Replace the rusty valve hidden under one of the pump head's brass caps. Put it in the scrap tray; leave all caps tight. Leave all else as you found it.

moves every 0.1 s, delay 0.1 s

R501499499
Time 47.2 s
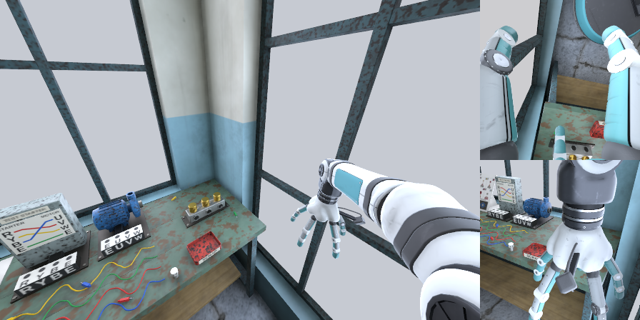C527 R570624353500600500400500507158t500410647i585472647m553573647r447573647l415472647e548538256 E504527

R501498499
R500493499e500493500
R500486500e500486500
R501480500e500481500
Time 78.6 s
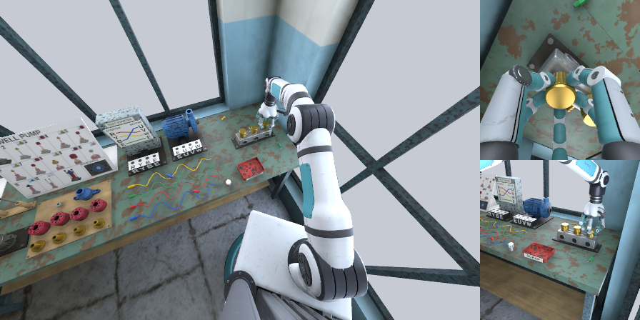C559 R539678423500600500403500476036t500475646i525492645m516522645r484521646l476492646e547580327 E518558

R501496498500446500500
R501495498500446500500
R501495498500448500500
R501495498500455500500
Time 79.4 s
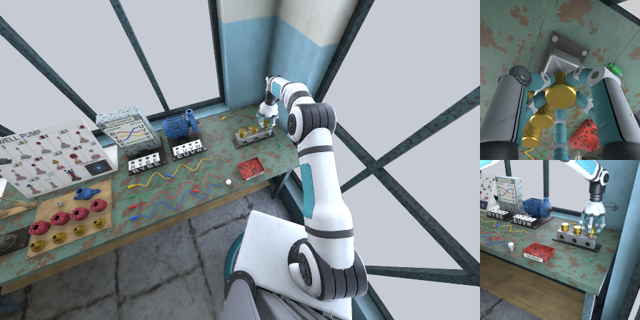C559 R539676423500600500489500401036t500475645i525492645m516522645r484522646l476493645e547579327 E518558

R500475499500500500500
R501478499
R501484499
R501491499
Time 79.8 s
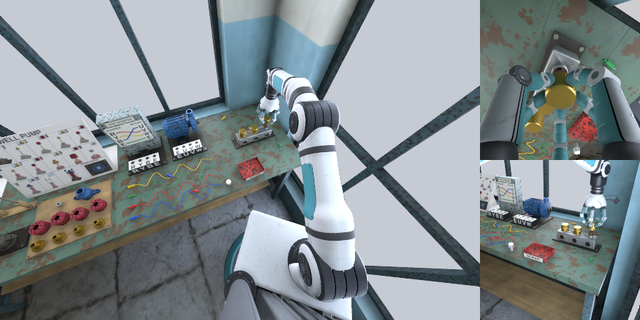C559 R539667423500600500489500401036t500475645i525492645m516522645r484522646l476493645e547576325 E518558

hold
hold
hold
R503498492500501500500
R505498484500503500500
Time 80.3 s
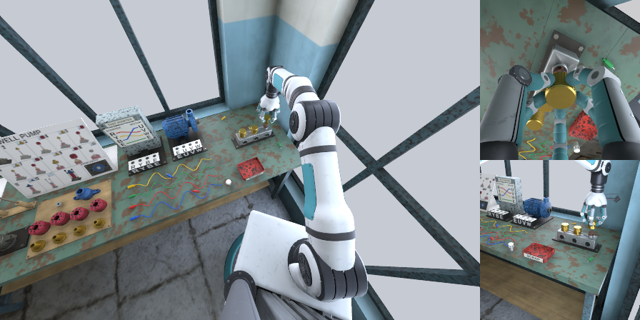C559 R539666423500600500489500401036t500475645i525492645m516522645r484522646l476493645e547575325 E518558

R509497473500505501500
R513497464500506501500
R515499459500508500500
R514502459500508500500
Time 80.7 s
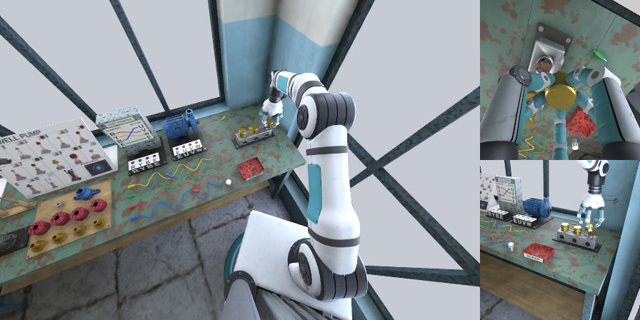C559 R543666413500600500482500402036t500475645i525492645m516522645r484522646l476493645e549564318 E518558

R512507466500508500500t500523487m480473478r521472477
R510513474500508500500
R507521481499508500500
R504528487499507500500
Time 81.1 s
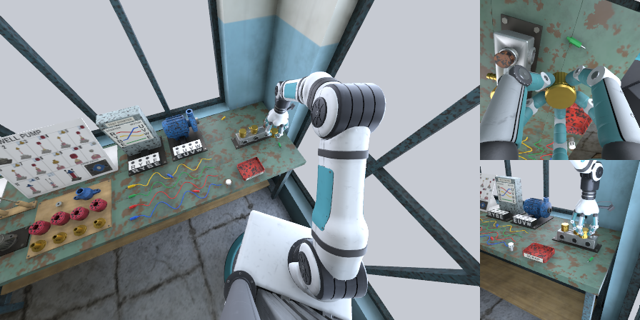C559 R547670399500600501471501404036t500475646i525492645m516522645r485522646l476493645e551555311 E518558

R502536493500507500500
R501540497500508500500
R501535498500507500500
R501526499500505500500
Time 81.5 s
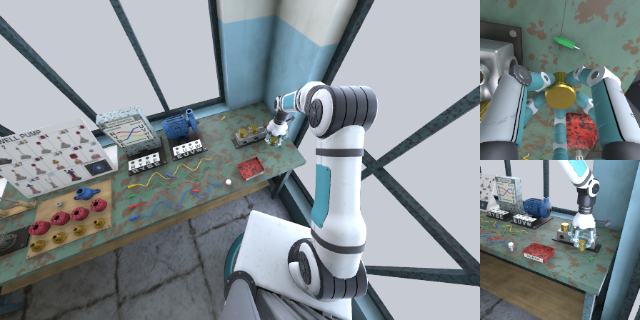C559 R548685395500600500460500408036t500475646i525492645m516522645r485522646l476493645e551559315 E518558

R501518499
R500512499
R500505499
hold
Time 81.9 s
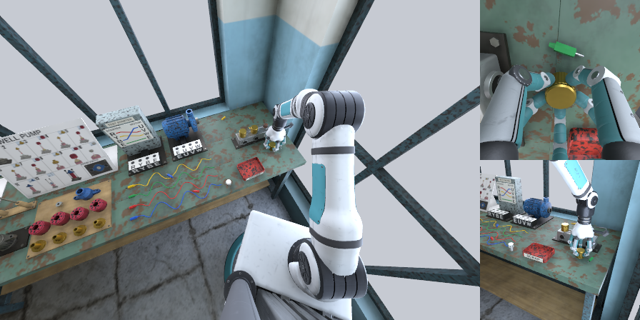C559 R549694395500600499456499410036t500475646i525492645m516522645r485522646l476493645e551564319 E518558

hold
Rt500518491i475508486m483479485r516477484l524509485
Rt500506497i491503496m494492496r506492496l509503496
Rt500499500i500500501m500500501r500500501l500500501
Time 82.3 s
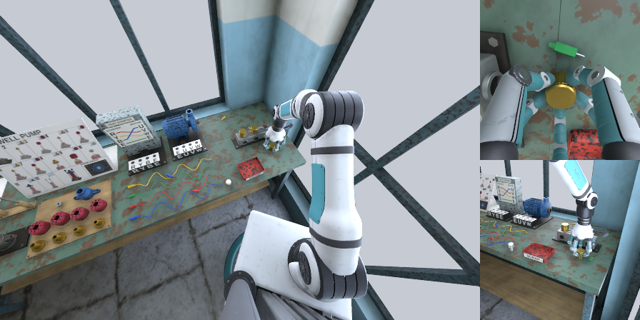C559 R548695395500600500456500410037t500475646i525492645m516522646r484522646l476493645e551565319 E518558

Ri500499500m501500500r500501500l499500500
Rt500499500i500500499
Ri500500499m500500499r500500499l500500499
Rt500498499i502499499m501502499r499502499l498500499
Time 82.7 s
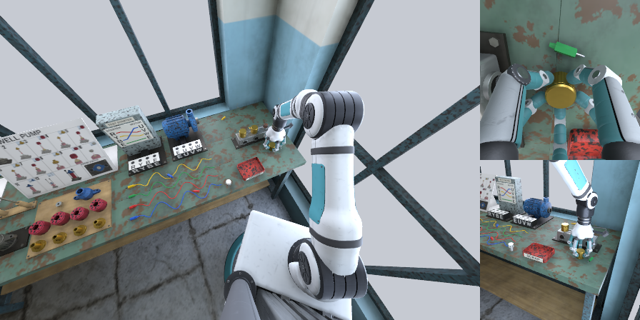C559 R548695396500600500456500410041t500472646i527491646m517524646r483524646l473492646e551564319 E518558

Rt500493500i507498500m504506500r496505500l493498500
Rt500492500i508497500m505507500r495506500l492497500
Rt500494501i505498501m503504501r497504501l494498501
hold
Ri500500501
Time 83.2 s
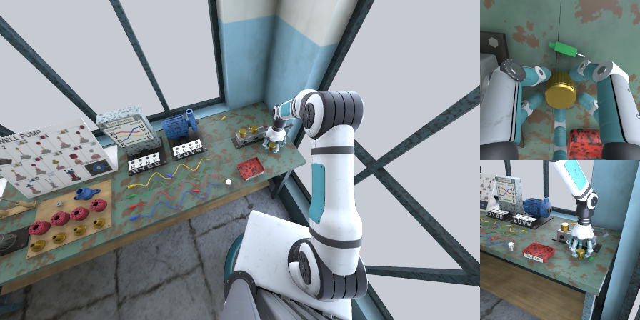C559 R548695395500600500456500410055t500465646i534489646m522529646r479529646l467490646e551565319 E518558

R501497499
R501491499
R500484499t500501500i499501500m499499500r501498500l502500500
R500477499501502500500t500505500i495502500m497496500r503496500l505501500
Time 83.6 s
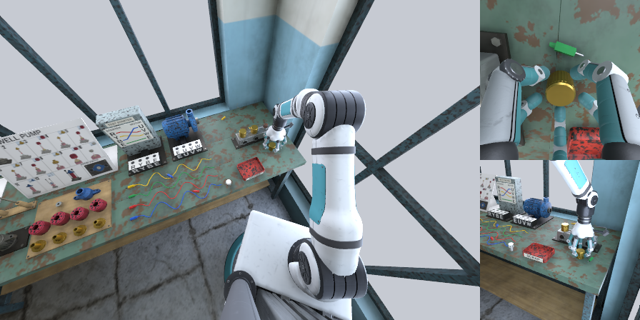C559 R549692395500600500456500410056t500464646i534489647m522529647r479529647l466489646e551564318 E518558

R500472498500503500500r503496500
R501467499500506500500t500505500i495502500m497496500r503496500l505501500
R500465500500509500500t500505500i495502500m497496500r503496500l505501500
R499469503500511500500t500502500i498500500m499498500r501499500l502501500
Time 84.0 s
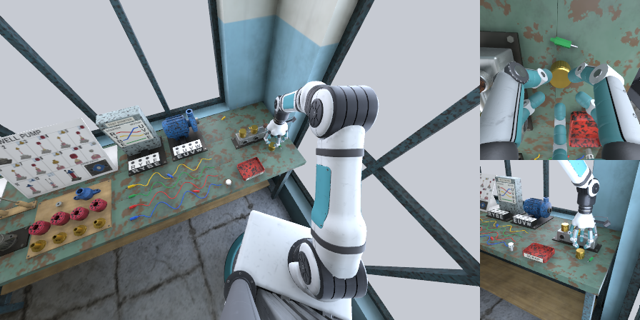C559 R548680396500600500450500413045t500470646i529491647m519525647r482525647l471490647e551558314 E518558

R497474508500511500500t500508497i488504495m493490495r507490495l511504495
R495480516500511500500t500501500i498500500m499499500r501499500l501501500
R492486524500512500500t500504499i493502498m496495498r504494498l506502498
R488492534500514500500t500510495i486505492m491488493r509487492l514505493
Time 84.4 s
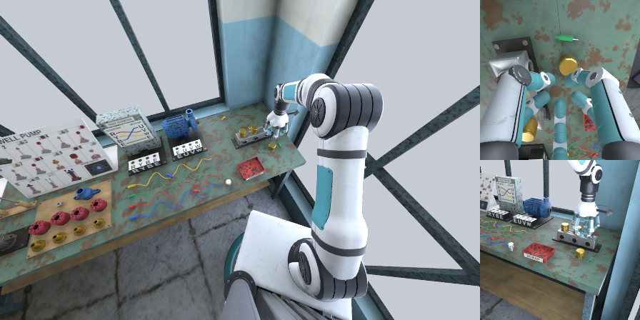C559 R547670401500600500436500423033t500475645i522493645m515520645r486519645l477493645e551556312 E518558

R486496541500515500500t500500501i500501500m499500500r500499500l500500501
R487499539500513500500t500496502i507498503m503505503r496506503l494498503
R489501532500511500500
R492504522501508500500m504505503
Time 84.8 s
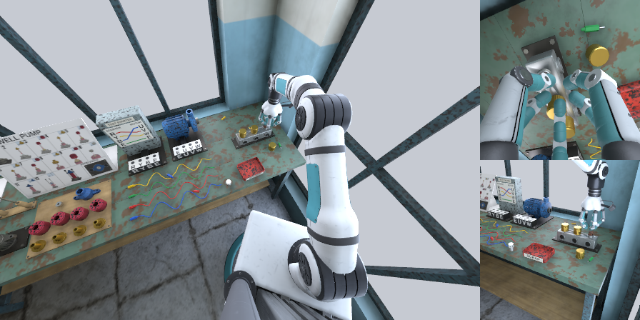C559 R541669417500600499422500437031t500475646i521493645m513519645r487518645l478493645e548568321 E518558

R495509513501505500500
R498515506
R500519502t500501500i499500500m499498500r501499500l501500500
R501519500t500505500i495501500m497495500r503496500l505501500
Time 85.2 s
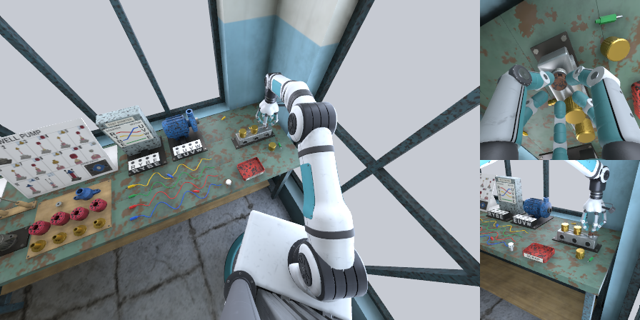C559 R539675423501600500418500443037t500474646i525492646m516522647r484522647l475492646e547578326 E518558

R501515499t500508500i492502500m495493500r505493500l508502500
R501509498t500505500i495501500m497496500r503496500l504501500
Rt500505500i495502500m497495500r503496500l505502500
Rt500501500i499501499m499498499r501498499l501501499
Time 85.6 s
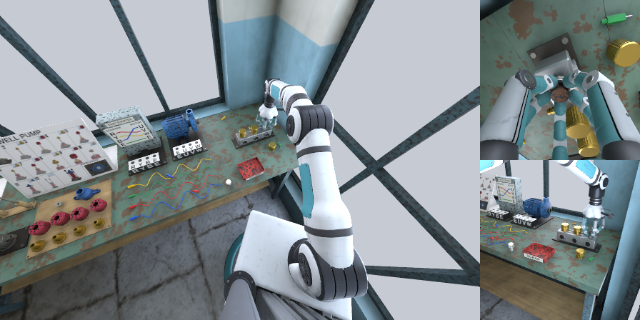C559 R539680423500600500418500442024t500480646i519493647m512516647r488517647l480493647e547581327 E518558

Rt500512494i484506491m489485490r511485490l517506491
R500497499t500522485i470510477m480474476r519473476l531510477
R500491499t500529478i463512467m476468466r524467466l538512467
R500483499t500528479i464512468r523468467
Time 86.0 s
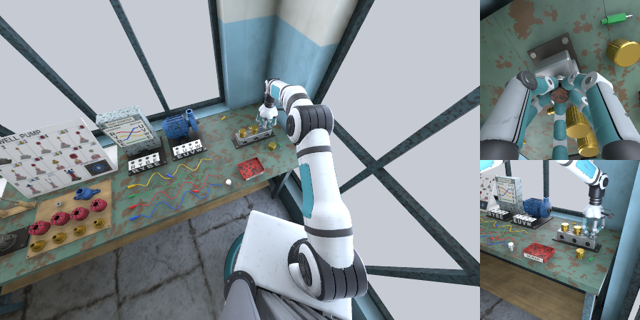C559 R539680423500600500418500442019t500483645i516495645m510514646r489515646l483494645e547581327 E518558

R501474499t500527480i465511469
R501469498500499501500i465511470l536512468
R500471496
R498479492500498500500
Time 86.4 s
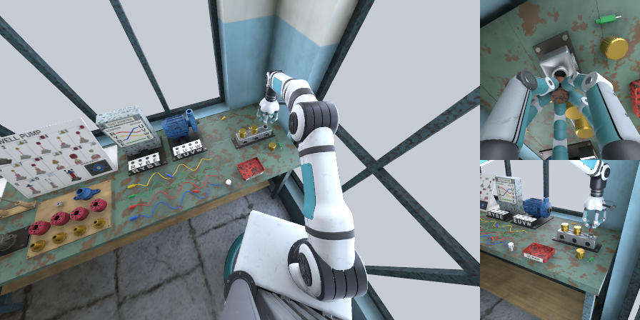C559 R539669423500600500419500442019t500483645i516495644m510514645r489515645l483494645e547577326 E518558

R495487485
R492493475500497500500
R487497462500496500500
R483500452500496500500
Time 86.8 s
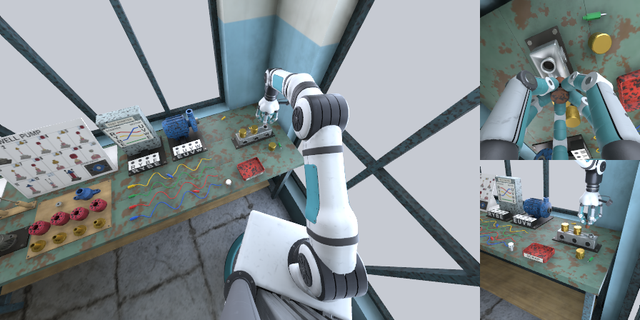C559 R536665415500600500421500439019t500483645i516495644m510514645r489515645l483494645e546568320 E518558

R481501445499496500500
R480502441499495500500
R479502439500495500500
R479503439500495500500
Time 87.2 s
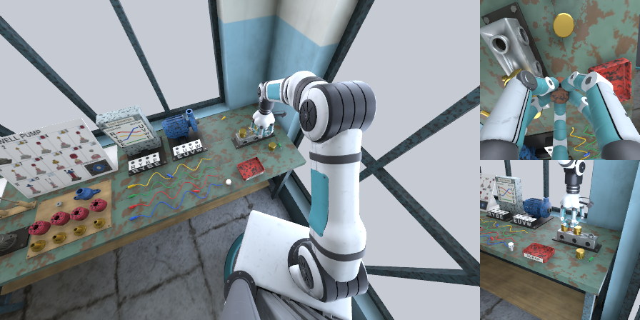C559 R527666392500600500425500434019t500483645i516495644m510514645r489515645l483494645e543552307 E518558

R480503442499496500500
R482504448499496500500
R486508458499496500500
R490514467499496500500i465510471r524468467l536513468
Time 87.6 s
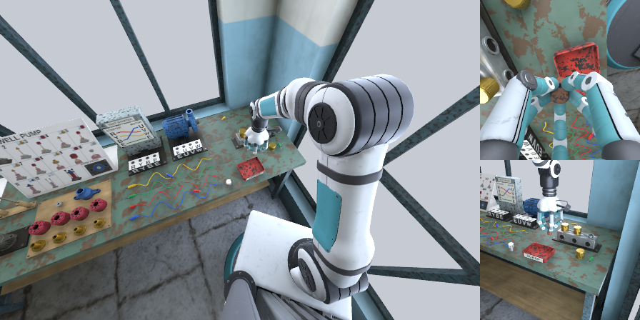C559 R519668369500600501430501429019t500483645i516495644m510514645r489515645l483494645e540541294 E518558

R493521477499497501500
R495524484500497501500
R497523490500497500500
R499518495
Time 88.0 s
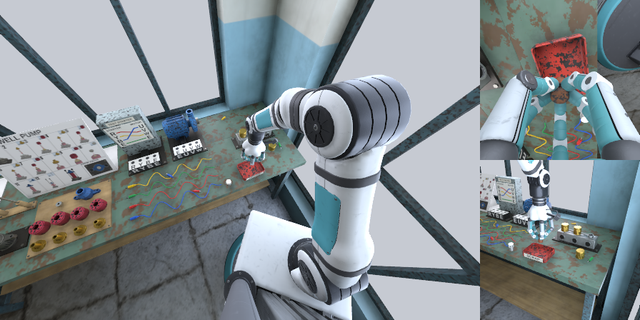C559 R516677360500600500433500426019t500483645i516495644m510514645r490515645l483495645e538541292 E518558

R500509498
R501502499
hold
hold
hold
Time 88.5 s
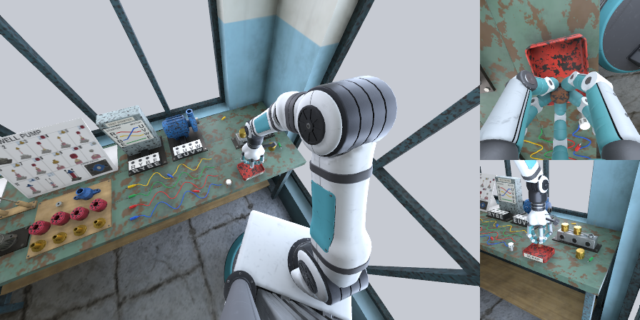C559 R516681360500600500434500425019t500483645i516495644m510514645r490515645l483495645e537543295 E518558

hold
R501506499
R501513499
R500519499
R500522499
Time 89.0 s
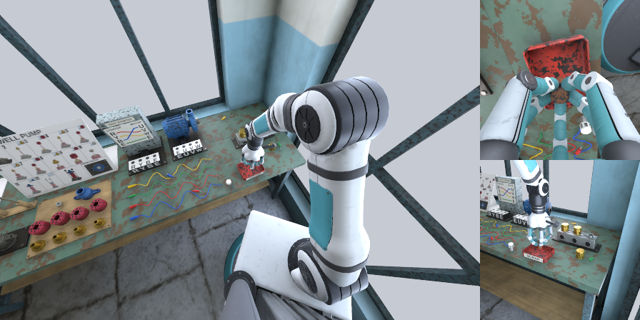C559 R516685360500600500434500425019t500483645i516495644m510514645r490515645l483495645e537544297 E518558

R500519499
R501512499
R501505499
Ri466510472m476469467r523467466
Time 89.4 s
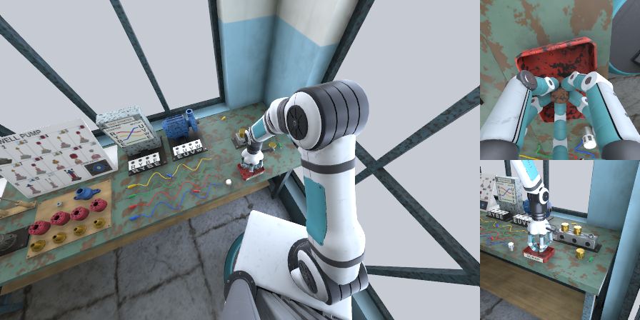C559 R516693360500600500434500425019t500483645i516495644m510514645r490515645l483495645e535548301 E518558

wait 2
Rt500514492i481506488m486482486r513481486l521507487
Rt500501500i499500500m500499500r501500500l501500500
Rt500499500i501500500m501500500r500501500l499500500
hold
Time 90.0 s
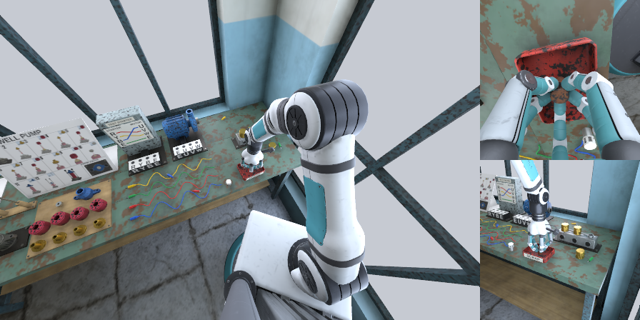C559 R516693360500600500434500425020t500482645i517495645m511515646r489515646l483494646e535548302 E518558

Rt500500499i500500499m500500499r500500499l500500499
Rt500500499i500500499m500500499r500500499l500500499
Rt500496499i504499499m502504499r497503499l496499499
Rt500493500i506498500m503506500r496505500l494498500
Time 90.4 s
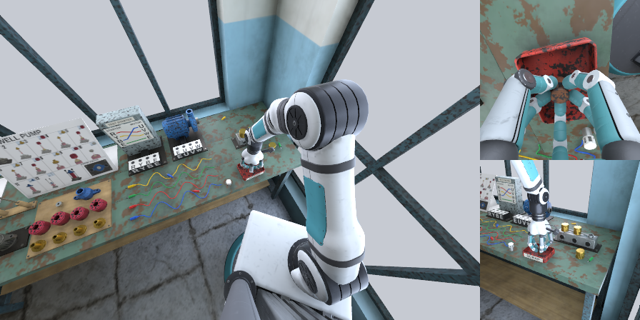C559 R516693360500600500434500425024t500481645i519494645m512516646r488517646l481494645e535548302 E518558

Rt500493501i506498501m503506501l494498501
Rt500496501i504499502m502503501r498503501
Rt500499501r499501501l499500501
Rl500500501
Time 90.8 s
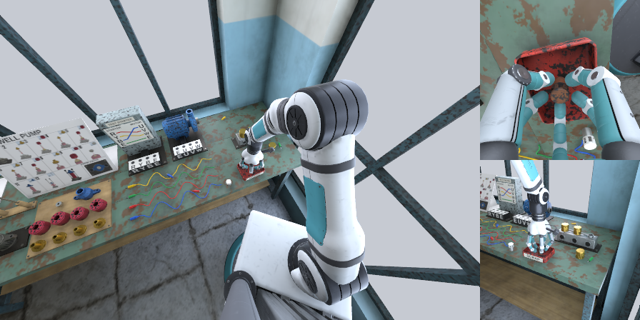C559 R516693360500600500434500425037t500473646i525492646m515521646r484522646l475492646e535548302 E518558

R500495499
R500488499
R501478498500499500500t500496500i504498500m503503500r498503500l496499500
R501469498500497500500t500493500i506498500m504505500r496505500l494498500
R500467499500496500500i506498500l494498500
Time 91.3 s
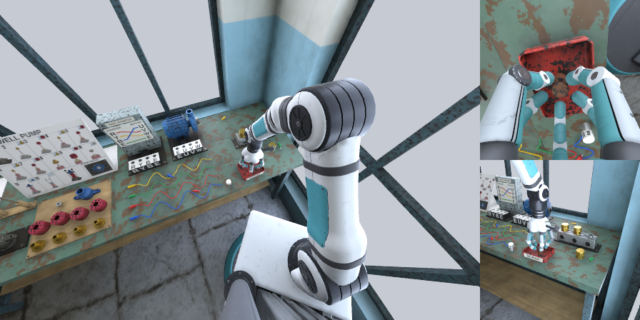C559 R516688359500600500434500425038t500473646i526492646m516522646r484522647l474492647e536546299 E518558

R498471498500496500500r498503500
R493478494500495500500
R488483489500494500500
R479488482500493500500
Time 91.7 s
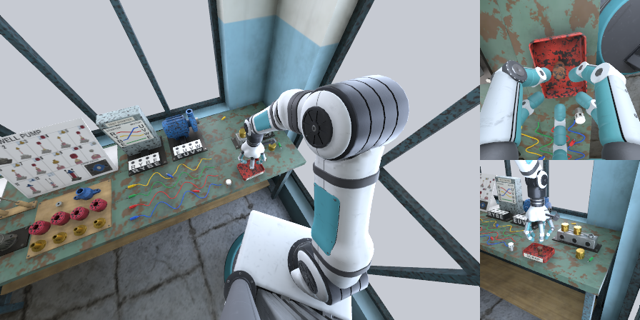C559 R514676359500600500439500420049t500467646i531490646m519526646r481527647l469490647e538540291 E518558

R469493475500492500500
R461497469500491500500
R456498465500491501500
R457499466499491501500
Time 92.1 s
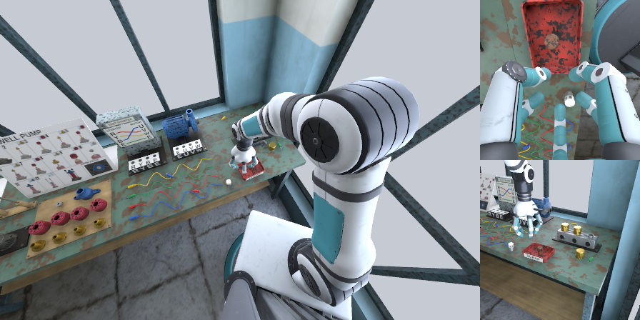C559 R502673349501600501449501414050t500467646i531490646m519526646r481527647l469490647e534538285 E518558

R462499470499492500500
R471500477500494500500
R481499484500496501500
R490499490
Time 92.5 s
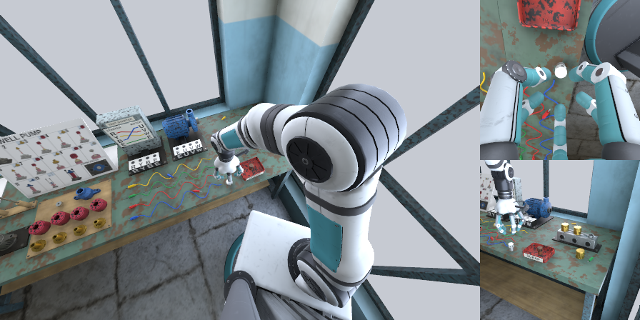C558 R485673337501600500459501409050t500467646i531490646m519526646r481527647l469490647e528537280 E518558

R496499496500499501500
hold
hold
hold
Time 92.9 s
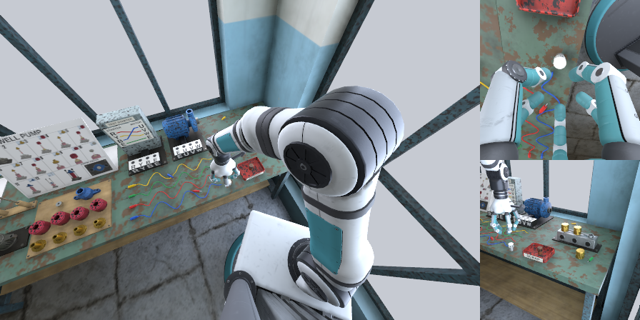C559 R482673335500600500461500408050t500467646i531490646m519526646r481527647l469490647e527537279 E518558

hold
R503506500t500501500i499500500m499499500r501499500l502501500
R505514502t500504500i496501500m498497500r502497500l504501500
R507523503t500507498i490503496m494492496r506491496l511503496
R508529504t500500501i499500500m500500501r500499500l501500500
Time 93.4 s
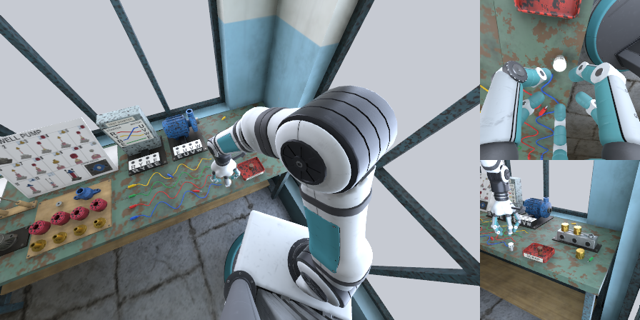C558 R483676335500600500461500408047t500468646i531490646m519525646r481526647l470490647e526538281 E518558

R507530503t500501501i499500501m499499501r501499501l502501501
R504527501t500501500i499500500m500499500r501499500l501501500
R502522500t500513494i483506492m489485492r511486492l517506492
R501516499t500502500i499501500m499498500r501499500l502500500
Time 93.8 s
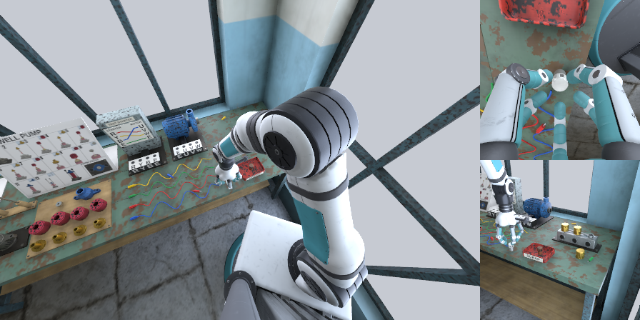C559 R485688337500600500461500408041t500471647i527491646m517523646r483523646l474492647e522544288 E518558

R501508499t500503501i499500502m499499502r500499502l501500502
R501503499t500502503i508498504m504506504r495507504l493498504
Rt500508502
Rt500509495i486505493m491488493r509488493l515505492
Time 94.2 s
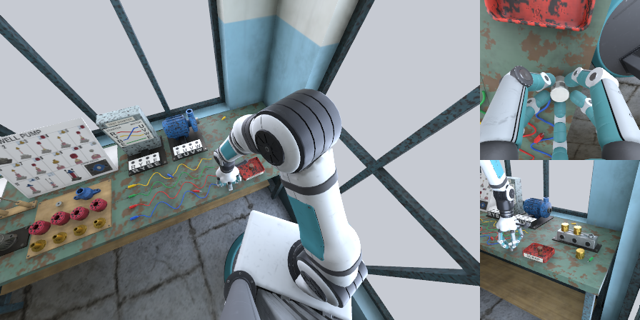C559 R486693337500600500461500408031t500477646i523492646m514519646r486519646l478493646e520546291 E518558

Rt500501500i499500500m499499500r501499500l502501500
Rt500501500i497501501m498498501r502498501l503501501
Rt500502500i500500501m497498499r501498500l502501500
R500494499500501500500t500514491i481506488m487483487r512483488l519506487
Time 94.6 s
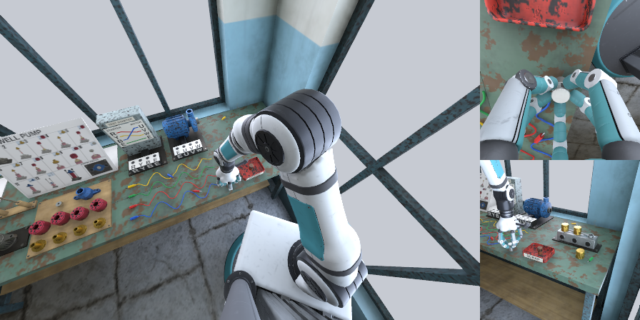C559 R486693337500600500461500408026t500481646i520494645m513518646r487518645l481494646e520546291 E518558

R500488499500502500500t500520487i473508481m483476480r517477481l527509480
R501477499500504500500i477507483l524508482
R501465499500507500500i478507485m484478482r515480483
R502458502500509500500t500517489l523508484
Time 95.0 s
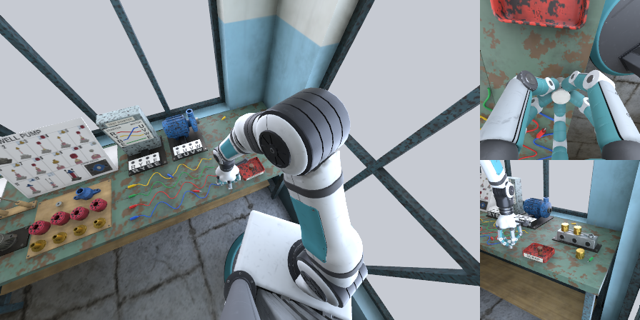C559 R486688337500600500458500409020t500484644i516495643m512515644r489515644l484495644e522543288 E518558

R504458505500509500500t500519488i477508484m483477481r516479482l525508482
R508463511500510500500t500522485i474509480m481474477r518476478l528510478
R511470517500510500500t500524482i470510476m479472472r520473474l531511474
R515479524499510500500t500525481i469510475m478471471r521472473l532511473
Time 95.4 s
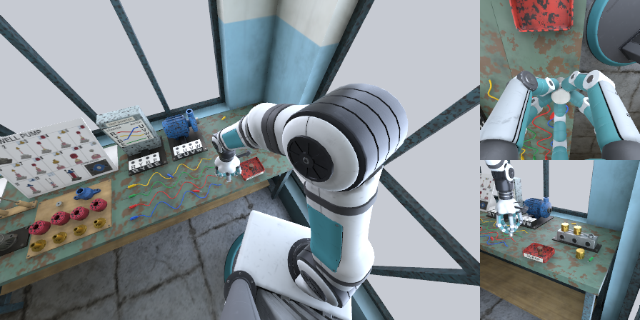C558 R487671339500600501446500416020t500484644i516495643m512515644r489515644l484495644e530537280 E518558

R520486530499510500500
R525492539500510500500t500524482
R529497546501511499500
R532499551500512499500
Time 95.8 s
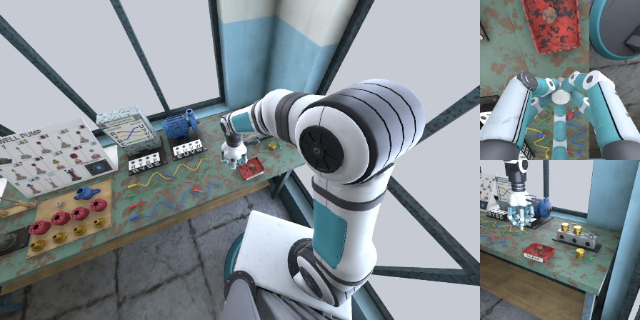C558 R495665352499600500434499425019t500485644i516495643m511515644r489515644l484495644e533537283 E518558

R533499552500513500500
R534499553501513500500
R534499552501512500500
R533499552501512500500
